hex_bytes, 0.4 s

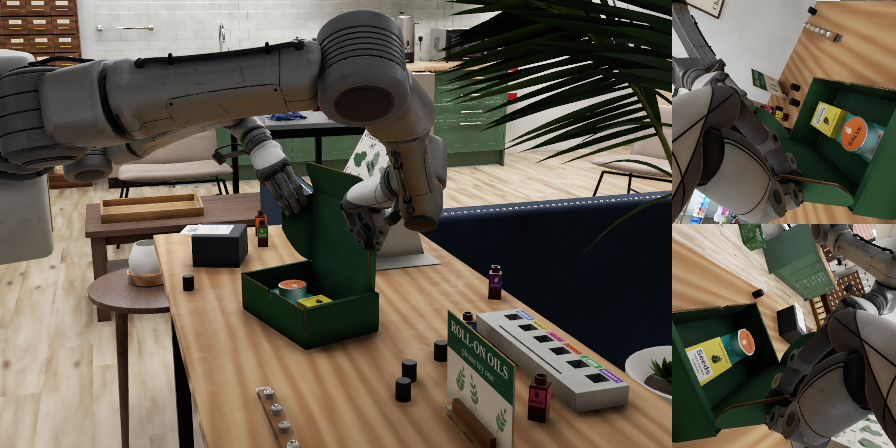R 55 390 1345, 12 86 49, -83 -18 53, 0, tips 16 37 134, 23 50 133, 6 57 135, -11 67 131. L -93 387 1569, 49 87 -7, -17 18 97, 0, tips 16 -36 134, 23 -48 134, 6 -56 134, -11 -66 130. Base. Camera 571, 0 26 97, 100 1 0

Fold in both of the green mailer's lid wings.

8428C982E9A370FAF7FFF7F68027FD8017E97FF8057E87FB80080080083C7388266606FE500FFF7F47FA7F9800800800800800800800800800800800800
